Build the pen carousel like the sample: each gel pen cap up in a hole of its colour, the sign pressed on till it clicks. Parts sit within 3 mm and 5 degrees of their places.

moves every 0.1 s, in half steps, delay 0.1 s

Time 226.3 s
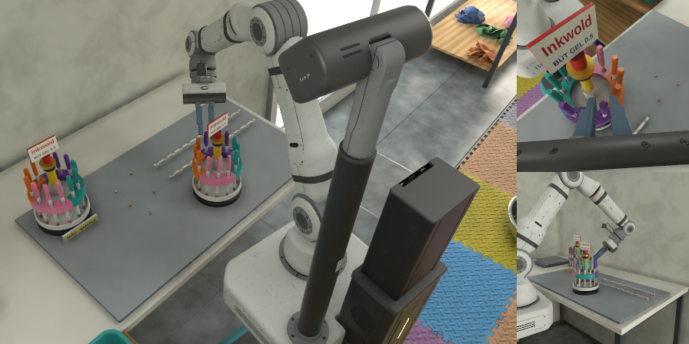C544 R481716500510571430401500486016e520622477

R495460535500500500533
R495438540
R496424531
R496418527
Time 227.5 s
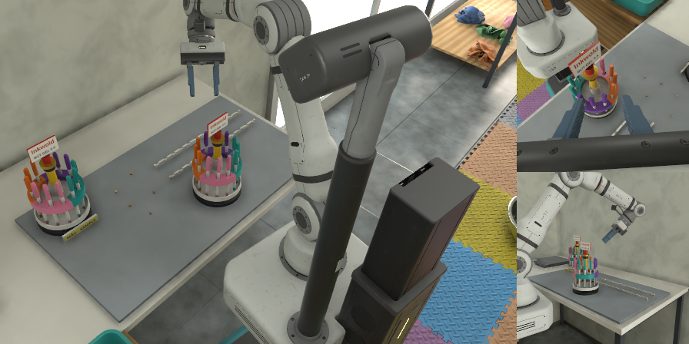C544 R480693512510571430401500486049e521622478

hold
hold
hold
hold
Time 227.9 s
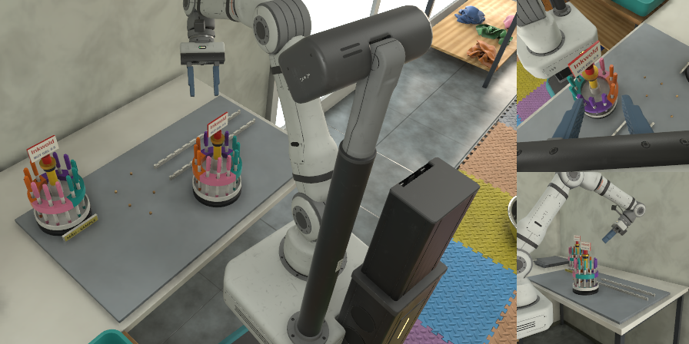C544 R480693512510571430401500486049e521622478

hold
hold
hold
hold
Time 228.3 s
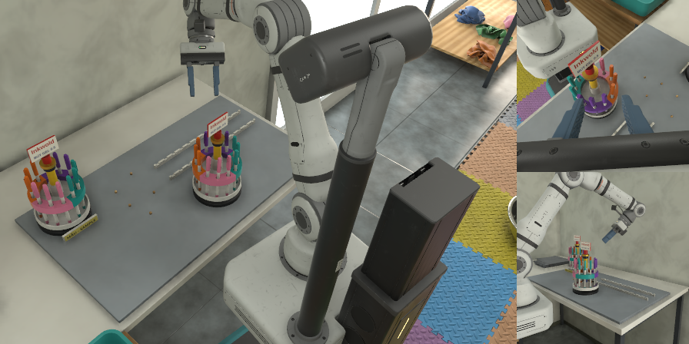C544 R480693512510571430401500486049e521622478

done
